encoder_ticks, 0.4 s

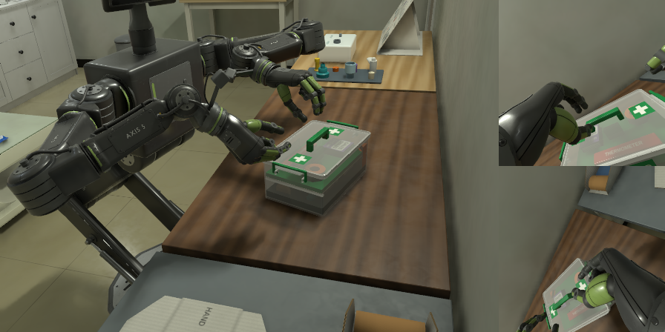R joints 83 61 -65 125 70 -60 147, 492 -115 965, 33 90 -27, 66 -43 -62, 10, tips 15 29 125, 15 63 125, 6 44 75, -10 40 66, -21 39 59. L joints 99 32 -86 133 29 -97 96, 477 49 956, 58 -9 -81, -81 -2 -58, 28, tips 15 -25 124, 24 -68 125, 6 -68 125, -10 -40 66, -22 -39 60. Torso joints 238. Base. Camera 928 -879 1396, -49 72 -49, 84 53 -6
2990,2742,1306,3472,2848,1367,3722,10,15,29,125,15,63,125,6,44,75,-10,40,66,-21,39,59,3177,2415,1067,3560,2375,940,3145,28,15,-25,124,24,-68,125,6,-68,125,-10,-40,66,-22,-39,60,238,0,0,2048

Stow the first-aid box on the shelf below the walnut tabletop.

2989,2743,1306,3473,2847,1367,3723,10,15,29,125,15,64,126,6,44,74,-10,40,66,-21,39,60,3177,2343,1008,3529,2311,900,3145,28,15,-25,124,24,-68,125,6,-68,125,-10,-40,66,-21,-39,60,238,0,0,2048
